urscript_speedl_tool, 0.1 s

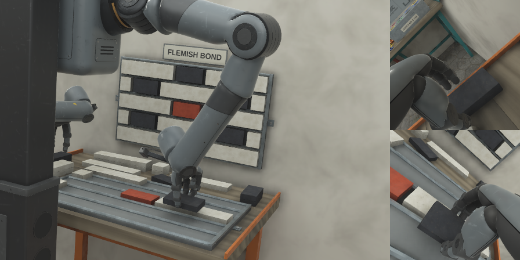R 9 430 1199, 4 99 10, 41 -11 91, 48, tips 16 14 123, 27 79 125, 6 79 125, -14 43 56. L -469 423 1612, 1 100 0, 86 0 -51, 57, tips 17 -9 124, 27 -83 125, 6 -83 124, -13 -40 67. Base. Camera 489, 2 19 98, 100 -10 0

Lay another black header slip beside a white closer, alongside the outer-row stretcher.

speedl(in_tool([-0.042, -0.067, 0.014, 0.00, 0.00, 0.00]), a=5) # right
rq_move(166) # right
set_thumb([-0.001, 0.010, 0.000]) # right
set_index([0.000, 0.000, 0.000]) # right
set_middle([0.000, 0.000, 0.000]) # right
set_ring([0.000, 0.000, 0.000]) # right
speedl(in_tool([0.064, -0.069, 0.029, 0.03, 0.02, -0.32]), a=5) # left
rq_move(103) # left
set_thumb([0.000, 0.000, 0.000]) # left
set_index([0.000, 0.000, 0.000]) # left
set_middle([0.000, 0.000, 0.000]) # left
set_ring([0.000, 0.000, 0.000]) # left
set_base([0.000, 0.000, 0.00])
